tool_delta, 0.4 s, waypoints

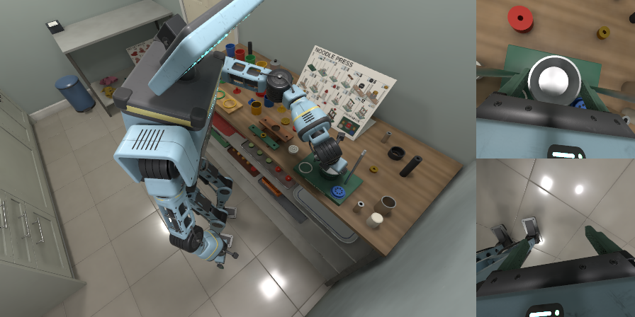R -184 1323 313, 0 100 0, -15 0 -99, 110. L 327 780 528, 38 87 32, 62 1 -78, 95. Base. Camera 1716, -6 80 60, 100 8 0

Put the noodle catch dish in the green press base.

R500500500 L498500504500499500498 B500500500
